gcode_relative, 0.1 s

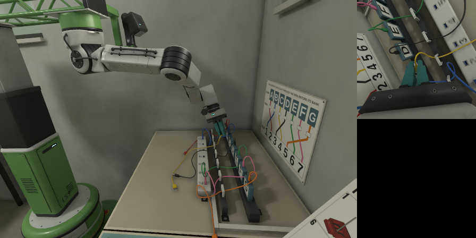R 886 94 127, 29 -38 -88, -84 33 -43, 10. Base. Camera 751 -680 514, -10 93 -36, 99 9 -6

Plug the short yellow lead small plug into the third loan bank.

G91 G1 X3.2 Y-0.6 Z2.8 A-2.6 B0.7 C7.1 S0.0
